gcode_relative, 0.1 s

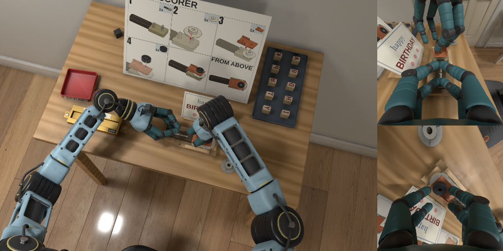R 562 -2 867, 8 11 -99, -79 61 0, 31, tips 19 -24 131, 19 23 131, -19 23 131, -19 -23 131. L 542 93 855, 9 -88 -47, -99 -10 0, 0, tips 19 5 131, 19 -8 131, -19 -7 131, -19 6 130. Base. Camera 177 -91 1964, 33 12 -94, 35 -94 0

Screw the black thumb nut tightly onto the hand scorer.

T1 G91 G1 X-4.2 Y0.2 Z-0.8 A-0.1 B0.3 C12.7 S31.0
T2 G91 G1 X0.0 Y0.0 Z0.0 A0.0 B0.0 C0.0 S0.5
